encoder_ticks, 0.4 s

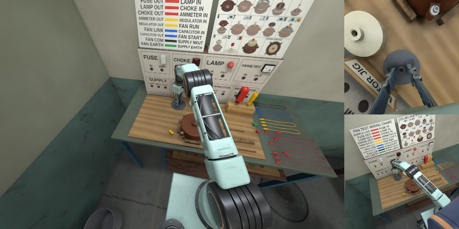R joints -22 68 -6 50 6 62 -48, 663 225 52, 0 -1 -100, -91 41 0, 35. Torso joints 451. Base. Camera -6 149 721, 61 12 -78, 19 -98 0
1794,2826,1980,2614,2113,2756,1498,35,451,0,0,2048

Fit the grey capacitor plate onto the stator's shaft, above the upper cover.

1795,2826,1980,2614,2113,2756,1498,22,451,0,0,2048
